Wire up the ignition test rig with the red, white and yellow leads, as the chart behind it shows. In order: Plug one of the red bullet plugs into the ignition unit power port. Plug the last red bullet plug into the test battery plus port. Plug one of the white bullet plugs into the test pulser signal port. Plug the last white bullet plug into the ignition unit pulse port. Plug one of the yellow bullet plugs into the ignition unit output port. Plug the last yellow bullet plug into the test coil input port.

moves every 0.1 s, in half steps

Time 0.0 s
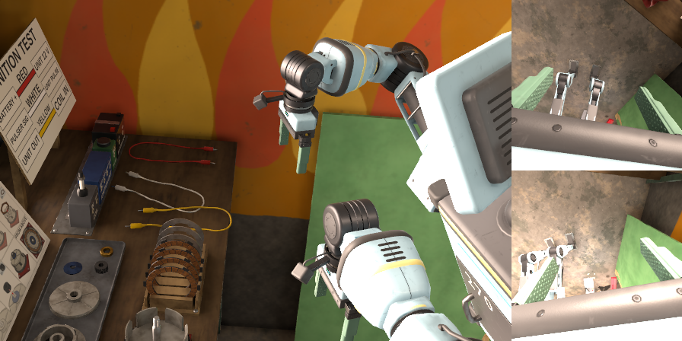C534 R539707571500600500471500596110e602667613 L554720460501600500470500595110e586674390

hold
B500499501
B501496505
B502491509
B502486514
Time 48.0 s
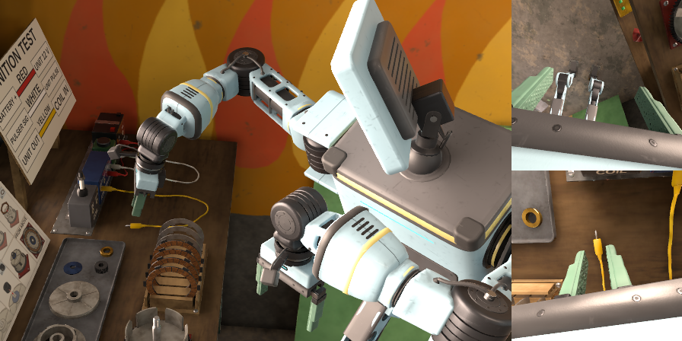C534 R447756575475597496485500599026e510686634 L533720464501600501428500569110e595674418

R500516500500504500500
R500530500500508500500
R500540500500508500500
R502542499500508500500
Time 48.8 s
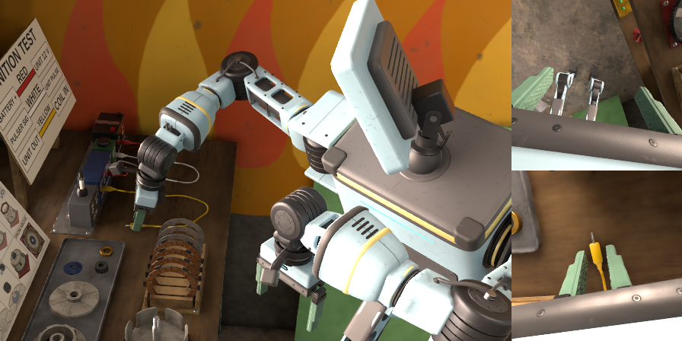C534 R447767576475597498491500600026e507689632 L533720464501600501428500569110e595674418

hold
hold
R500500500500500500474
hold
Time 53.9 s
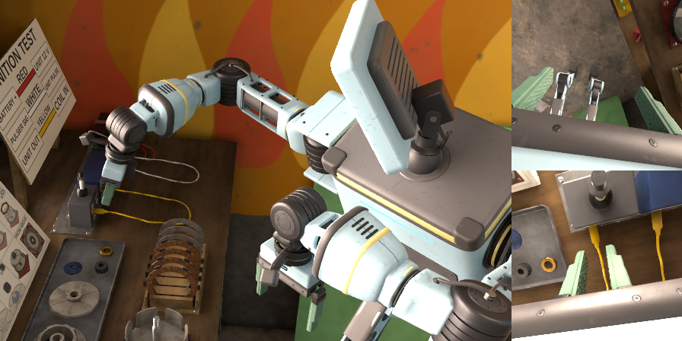C534 R431747576474597501504500600031e502690628 L533720464501600501428500569110e595674418

R568436498499500498539e533488526
R572440497e535488527
R570442497e532494524
R556454500e526492517
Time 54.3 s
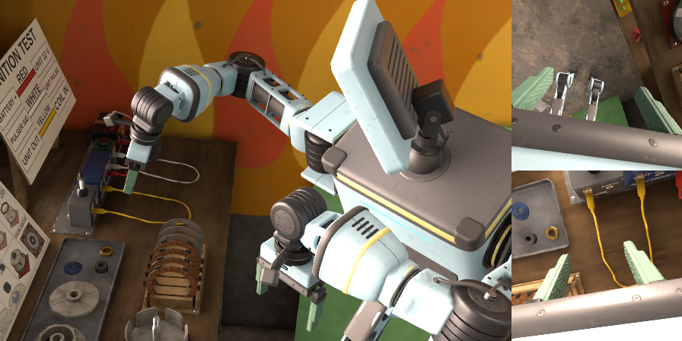C534 R447733576474597501504500600070e510688634 L533720464501600501428500569110e595674418

R539470499e515492508
R520486498e505500503
hold
hold
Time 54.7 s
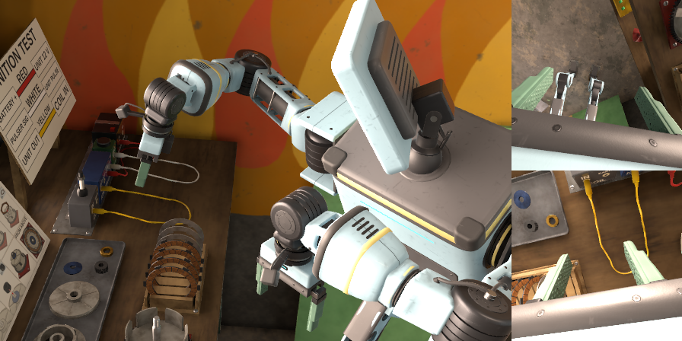C534 R452729576475597501504500600070e512688635 L533720464500600501428500569110e595674418

hold
hold
hold
hold
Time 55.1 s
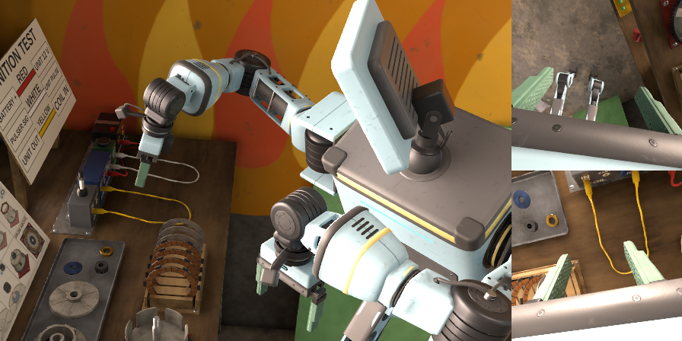C534 R452729575475597501504500600070e512688635 L533720464501600501428500569110e595674418

hold
hold
hold
hold
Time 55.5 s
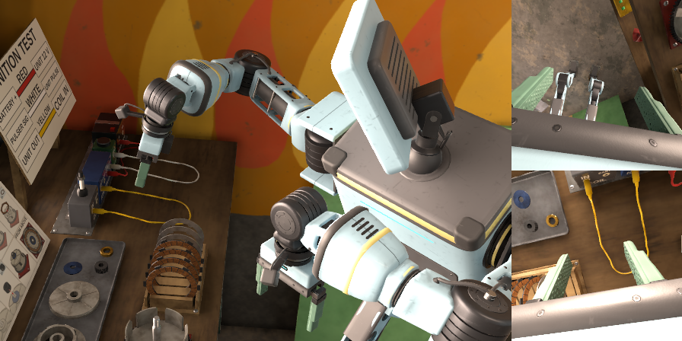C534 R452729575475597501504500600070e512688635 L533720464501600501428500569110e595674418

done
